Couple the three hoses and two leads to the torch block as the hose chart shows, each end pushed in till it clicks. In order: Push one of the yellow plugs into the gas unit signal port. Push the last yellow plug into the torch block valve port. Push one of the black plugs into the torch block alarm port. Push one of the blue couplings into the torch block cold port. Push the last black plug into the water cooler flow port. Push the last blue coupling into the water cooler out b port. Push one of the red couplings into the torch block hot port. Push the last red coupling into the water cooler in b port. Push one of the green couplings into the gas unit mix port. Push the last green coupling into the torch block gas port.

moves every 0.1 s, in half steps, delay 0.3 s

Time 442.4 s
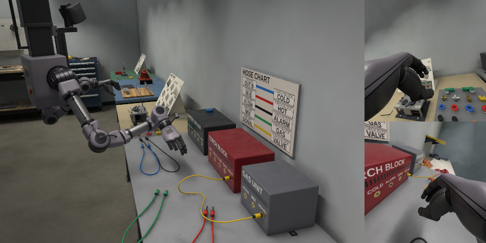C519 R494654588537592493527482405022t514528624i522565625m505565625r489540566l473538559e399636578 L379621779568573504440558445041t515481624i523425625m505426625r487425622l466425609e276650731

B502549500
B502539500
B502529500
B501518500
hold
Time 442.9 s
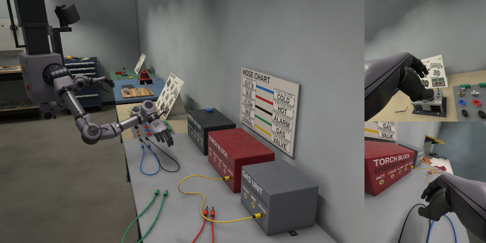C519 R478655613537592493527482405022t514528624i522565625m505565625r489540566l473538559e383636604 L364621805568573504440558445041t515481624i523425625m505426625r487425622l466425609e260649758

hold
hold
hold
hold
hold
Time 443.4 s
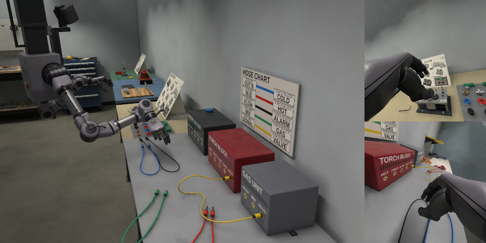C519 R476654618538592493527482405022t514528624i522565625m505565625r489540566l473538559e379636611 L361621809568573504440558445041t515481624i523425625m505426625r487425622l466425609e255649765

hold
R496500506500494500500
R493500516500488502500
R488502527498478504500
R484502537498470504500
